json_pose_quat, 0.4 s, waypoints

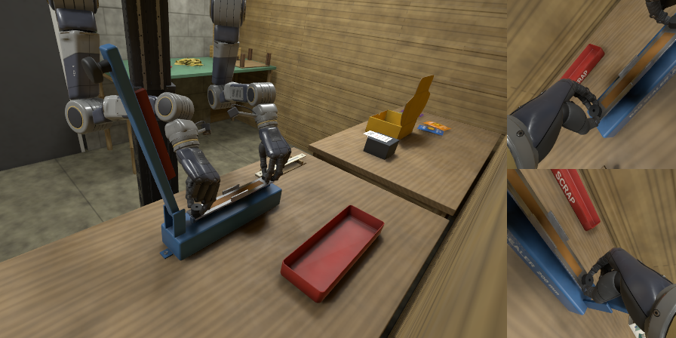R 489 -38 902, 15 -28 -95, 88 48 0, 10, tips 16 28 124, 15 63 126, 7 44 66, -10 41 58, -22 41 53. L 425 204 902, -1 0 -100, -100 3 1, 18, tips 13 -28 124, 25 -61 126, 7 -62 125, -10 -40 59, -21 -40 54. Base. Camera 999 -230 1325, -72 48 -50, 50 86 10
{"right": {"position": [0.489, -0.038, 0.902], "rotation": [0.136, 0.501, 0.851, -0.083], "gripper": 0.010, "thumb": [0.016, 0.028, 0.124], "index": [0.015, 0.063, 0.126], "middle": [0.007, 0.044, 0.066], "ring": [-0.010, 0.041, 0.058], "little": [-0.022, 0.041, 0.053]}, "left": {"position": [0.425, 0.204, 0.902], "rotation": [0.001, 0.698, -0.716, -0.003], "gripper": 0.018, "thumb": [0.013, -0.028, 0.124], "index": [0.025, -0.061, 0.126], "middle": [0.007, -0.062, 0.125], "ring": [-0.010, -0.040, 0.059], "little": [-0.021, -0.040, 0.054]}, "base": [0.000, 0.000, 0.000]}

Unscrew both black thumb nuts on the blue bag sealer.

{"right": {"position": [0.489, -0.041, 0.901], "rotation": [0.155, 0.166, 0.974, -0.027], "gripper": 0.000, "thumb": [0.016, 0.052, 0.116], "index": [0.019, 0.039, 0.116], "middle": [0.007, 0.045, 0.063], "ring": [-0.010, 0.041, 0.057], "little": [-0.021, 0.041, 0.051]}, "left": {"position": [0.426, 0.202, 0.901], "rotation": [0.000, 0.909, -0.416, -0.001], "gripper": 0.004, "thumb": [0.019, -0.053, 0.116], "index": [0.022, -0.047, 0.121], "middle": [0.006, -0.051, 0.120], "ring": [-0.010, -0.041, 0.057], "little": [-0.021, -0.041, 0.052]}}
